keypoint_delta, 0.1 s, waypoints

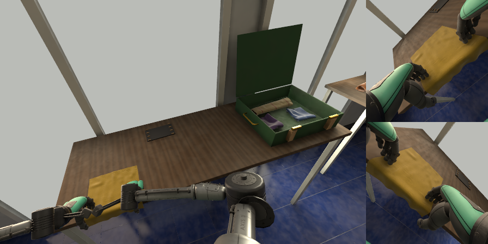R -253 683 334, 2 100 -4, -42 5 91, 60, tips 15 9 125, 21 85 126, 4 84 125, -12 84 122, -27 87 109. L -428 683 284, 1 100 -5, 16 -5 -99, 60, tips 15 -10 124, 21 -84 125, 5 -84 125, -12 -85 122, -27 -86 109. Base. Camera 700, -5 63 77, 100 8 0

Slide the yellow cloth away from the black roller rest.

R499500501499501503503500495t500500500i500500500m500500500r500500500l500500500 L500502500501499493500501502t500500500i500500500m499500500r500500500l500500500 B500500500
